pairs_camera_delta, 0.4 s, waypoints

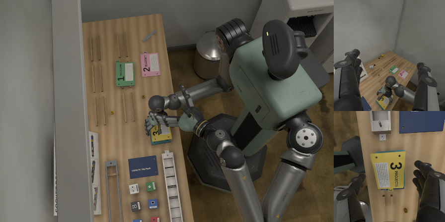R -36 85 1723, 4 51 86, -99 16 -5, 113, tips 0 -66 145, 23 64 147, 0 65 147, -23 65 147. L 5 -31 1215, -71 -55 45, 68 -71 20, 126, tips 0 76 145, 23 -74 147, 0 -74 147, -23 -74 147. Base. Camera 1758, -1 -33 -94

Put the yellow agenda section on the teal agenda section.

R: position x=-2 y=-10 z=+1 rotation rx=-2.4 ry=+0.2 rz=+0.0 grip=+5 thumb thumb_x=+0 thumb_y=-3 thumb_z=+0 index index_x=+0 index_y=+3 index_z=+0 middle middle_x=+0 middle_y=+1 middle_z=+0 ring ring_x=+0 ring_y=+1 ring_z=+0 | L: position x=-1 y=+0 z=+0 rotation rx=+0.0 ry=+0.1 rz=+0.0 | base forward=+0 left=+0 turn_left=+0.0
